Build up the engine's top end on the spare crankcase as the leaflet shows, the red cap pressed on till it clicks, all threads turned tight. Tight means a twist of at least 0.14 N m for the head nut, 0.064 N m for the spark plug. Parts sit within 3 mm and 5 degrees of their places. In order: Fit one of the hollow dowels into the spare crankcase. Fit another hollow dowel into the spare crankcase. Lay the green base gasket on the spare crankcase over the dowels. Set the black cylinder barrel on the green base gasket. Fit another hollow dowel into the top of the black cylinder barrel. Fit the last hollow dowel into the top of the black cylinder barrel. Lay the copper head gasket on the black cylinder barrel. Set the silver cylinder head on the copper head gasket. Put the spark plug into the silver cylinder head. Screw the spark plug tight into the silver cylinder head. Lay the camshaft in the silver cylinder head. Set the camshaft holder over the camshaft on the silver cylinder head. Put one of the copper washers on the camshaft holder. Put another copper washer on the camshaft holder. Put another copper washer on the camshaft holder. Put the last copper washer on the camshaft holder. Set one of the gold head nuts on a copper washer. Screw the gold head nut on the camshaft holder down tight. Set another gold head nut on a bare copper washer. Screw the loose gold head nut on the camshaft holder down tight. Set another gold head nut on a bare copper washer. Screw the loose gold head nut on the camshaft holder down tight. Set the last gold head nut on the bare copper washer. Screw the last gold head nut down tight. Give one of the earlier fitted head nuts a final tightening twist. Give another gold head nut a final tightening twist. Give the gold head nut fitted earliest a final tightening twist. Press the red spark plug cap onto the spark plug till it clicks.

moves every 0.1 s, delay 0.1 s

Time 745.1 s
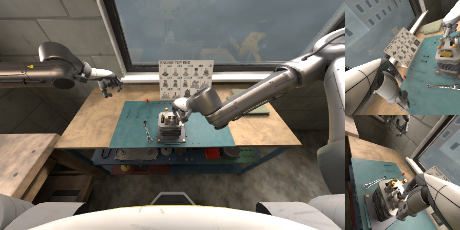C550 R506616343498600503440497580001t518537622i519562622m507547573r490544565e605531324 L427594364500600500442500419013t516470623i518428624m507453580r489456571e355524278 E500550

Rt500506498m500500497r500501497
R500499499500502500500t500508497i501494497m500500497
R500499498500514500500t501513496i502490495m500501498r499501498e489501507
R500500498500526500500t501513495i502489494m500501498
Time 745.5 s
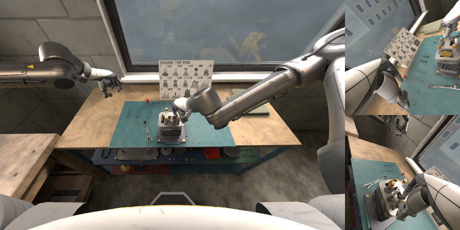C550 R506616343498600503443497582001t518537622i519562623m507547569r489545562e603531325 L427594364500600500442500419013t516470623i518428624m507453580r489456571e355524279 E500550

R499500498500532500500t501514495i502488494m500501499r500501499
R499499498500533500500t501514495m500501499e468504516
R500502497500534499500t501514495i502491496r500501500
R504505500500535499500t501514496
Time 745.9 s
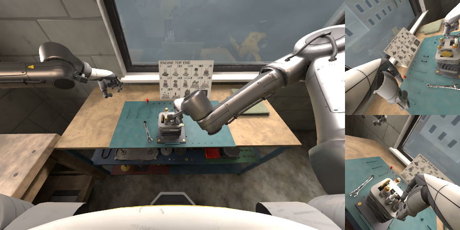C550 R506615343499600503491496600000t518540621i521555619m508548567r489546560e591534332 L427594364500600500442500419014t516470623i518428624m507453580r489456571e356524279 E500550

R505504501500534499500t501513496e465507512
R504504501500534499500t501512496e465505511
R504504500500534499500t501513496i500495499e468506509
R504504499499534499500t501513496e470506507
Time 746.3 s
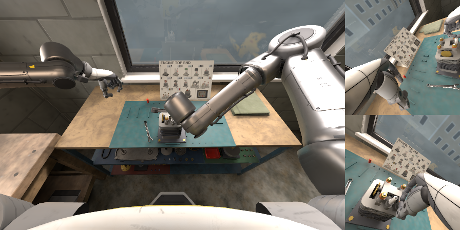C550 R506615343500600504534497594000t518540621i521554618m507549568r489547560e577536336 L428594364500600500442500419014t516470623i518428624m507453580r489456571e356524279 E500550

R504504499499533499500t501513496e466494504
R504504498500531499500t501513495e467485502
R505504497500520499500t501513495e480491501
R505504497499508499500t501513495e493499501
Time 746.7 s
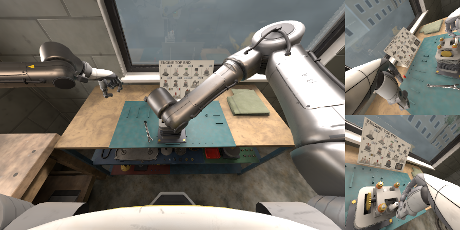C550 R506615343502600503571496570000t518540621i521554618m507549567r489547560e566531336 L428594364500600500442500419014t516470623i518428624m507453580r489456571e356524279 E500550

Rt500508497i499500501m500499503r500499502e496500500
R505503497500501500500t499500499i498509504m500498508r500499506
Rt499493501i497515506m499500509r501496508
Ri497516507m499500509r501497507
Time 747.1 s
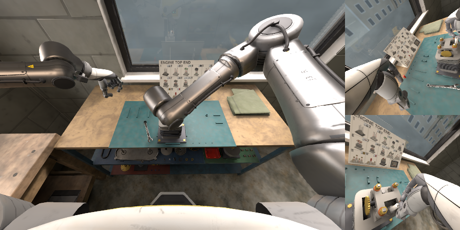C550 R506615343502600503574496568000t518539621i521555617m508546571r489546564e566530336 L428593364500600500442500419014t516470623i518428624m507453580r489456571e356524278 E500550

Ri496517507m499501508r500499505
Ri496517507r500500503
Ri496518507
Ri497512505m500501501
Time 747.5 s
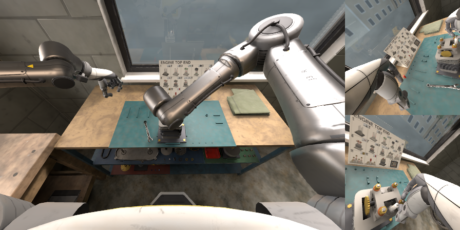C550 R507615343503600503574496568010t517533622i518571624m507546580r489543571e566530336 L428593364500600500442500419013t516470623i518428624m507453580r489456571e356524279 E500550

Ri500497499
Ri501493498
Ri501493498
hold
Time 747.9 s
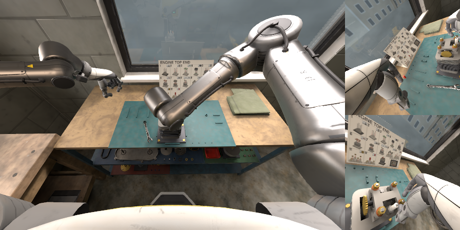C550 R506616342503600502574497567010t517533622i518572624m507547580r489543571e565530336 L427593364500600500442500419013t516470623i518428624m507453580r489456571e355524278 E500550

R501500498500497500500
R502500499500483500500
R502500500500467500500
R503499499500459501500
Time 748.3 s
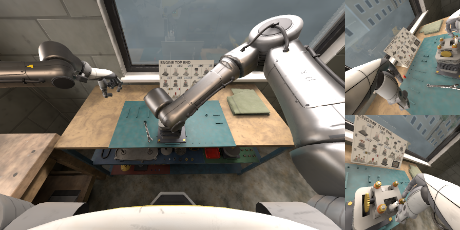C550 R507616342503600503561496579009t517533622i518570624m507547580r489543571e570530335 L428593364500600500442500419013t516470623i518428624m507453580r489456571e356524278 E500550

R503499499500458501500e538495492
R502499499500458501500
R501499499500457501500e545497487
R501499499500457501500
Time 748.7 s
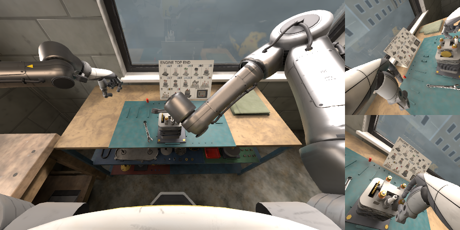C550 R506616343501600503505497600009t517533622i518570624m507547580r489543571e585528332 L427593364500600500442500419013t516470623i518428624m507453580r489456571e355524278 E500550

R502499499500457501500e546498482
R502500499500457502500
R502499500500460502500t500502500i500498500e534494481
R502499500500475502500t501505500i501495500
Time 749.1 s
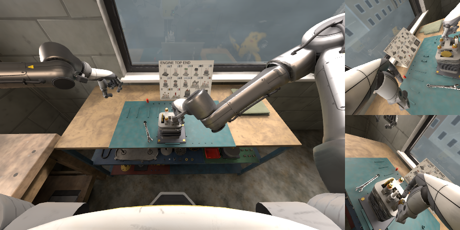C550 R506617343499600503446497584009t517533622i518570624m507547580r489543571e601526325 L427594364500600500442500419013t516470623i518428624m507453580r489456571e355524278 E500550

hold
R501499499500498501500t501505500i501495500
R501499499t500502499i500499499
Rt500505498i500497498m500500498r500501498
